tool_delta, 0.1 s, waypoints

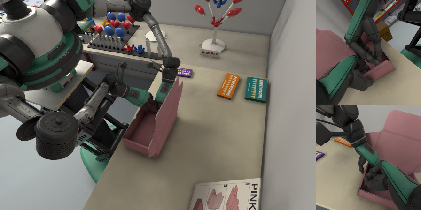R -114 687 553, 26 92 29, 89 -11 -44, 0, tips 14 43 124, 22 50 125, 4 51 124, -13 51 122, -28 53 109. L -60 726 538, -3 100 -5, 39 6 92, 15, tips 15 -31 124, 20 -59 125, 4 -62 125, -12 -60 122, -28 -59 109. Base. Camera 773, -9 79 61, 99 11 0

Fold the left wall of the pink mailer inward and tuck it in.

R490498519503497500501t501503498i499499499m500502500l500500500 L500498500500499501486t502494499i500502499m500501499r500501500l500500500 B500500500
